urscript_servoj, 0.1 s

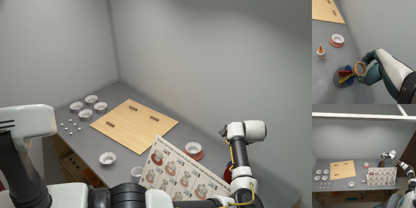R joints 13 62 79 61 -60 1, 468 -617 211, 2 1 -100, 98 -17 2, 38, tips 15 15 125, 24 70 126, 6 65 125, -10 41 59, -20 38 54. Torso joints 431. Base. Camera -426 -245 1117, 81 -4 -58, -9 -99 -6
servoj([0.2282, 1.0878, 1.3866, 1.0595, -1.0412, 0.0140])
rq_move(155)
set_thumb([0.015, 0.015, 0.125])
set_index([0.024, 0.070, 0.126])
set_middle([0.006, 0.065, 0.125])
set_ring([-0.010, 0.041, 0.059])
set_little([-0.020, 0.038, 0.054])
set_torso([0.431])
set_base([0.000, 0.000, 0.0000])

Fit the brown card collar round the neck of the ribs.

servoj([0.2189, 1.0821, 1.3795, 1.0591, -1.0280, 0.0076])
rq_move(195)
set_thumb([0.016, 0.028, 0.123])
set_index([0.023, 0.064, 0.124])
set_middle([0.006, 0.060, 0.123])
set_ring([-0.010, 0.040, 0.059])
